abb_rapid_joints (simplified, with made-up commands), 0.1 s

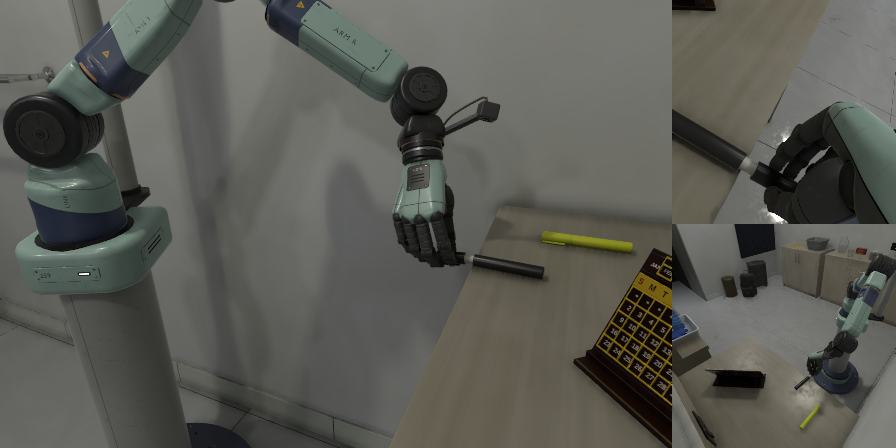R joints -96 51 -21 76 -21 52 128, 195 627 14, 0 32 -95, 90 -41 -14, 13, tips 15 33 124, 21 60 125, 4 60 125, -12 54 122, -28 57 109. Camera 803 472 326, -92 -1 -39, 1 100 -4
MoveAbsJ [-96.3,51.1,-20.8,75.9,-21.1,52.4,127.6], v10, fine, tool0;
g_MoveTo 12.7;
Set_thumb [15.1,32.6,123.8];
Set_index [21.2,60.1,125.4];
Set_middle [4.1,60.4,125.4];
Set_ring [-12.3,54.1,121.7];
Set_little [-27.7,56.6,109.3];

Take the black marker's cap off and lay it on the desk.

MoveAbsJ [-95.7,52.1,-20.7,74.1,-20.9,52.8,127.2], v80, fine, tool0;
g_MoveTo 0.0;
Set_thumb [15.4,42.6,120.8];
Set_index [20.7,53.1,123.2];
Set_middle [4.2,55.9,123.4];
Set_ring [-12.3,54.5,121.7];
Set_little [-27.6,57.3,109.4];
